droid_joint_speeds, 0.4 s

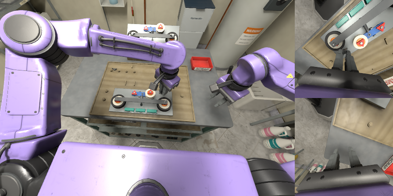R joints 153 79 39 135 69 111 -105, 357 -286 122, 0 0 -100, 87 50 0, 31. L joints 119 10 74 100 -37 -90 62, 397 -54 115, 1 0 -100, 74 67 0, 12. Torso joints 727. Base. Head 4 61. Camera 115 4 545, 48 3 -88, 7 -100 0

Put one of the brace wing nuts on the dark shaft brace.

[0.00, 0.00, 0.00, 0.00, 0.00, 0.00, 0.00, 0.67, 0.03, -0.10, 0.02, 0.00, 0.03, 0.04, 0.07, 1.00, 0.000, 0.000, 0.000, 0.000, 0.00, 0.00]
